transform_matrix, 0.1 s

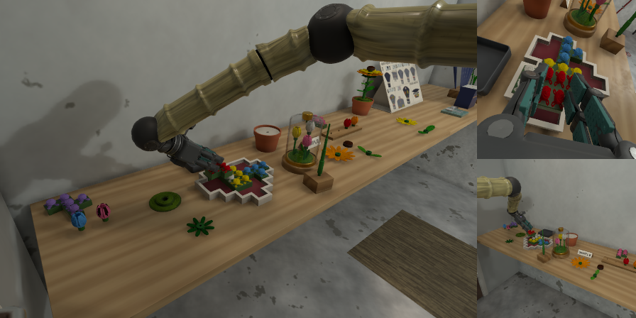R 861 -120 114, -7 -80 -60, -100 9 0, 35. Base. Camera 261 361 555, 62 -61 -49, -69 -72 3
matrix: -0.052 -0.996 -0.072 0.861 -0.595 0.088 -0.799 -0.120 0.802 0.001 -0.597 0.114; gripper: 0.035
base: 0.000 0.000 0.000

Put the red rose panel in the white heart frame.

matrix: -0.057 -0.995 -0.084 0.860 -0.595 0.101 -0.798 -0.114 0.802 0.004 -0.597 0.113; gripper: 0.033
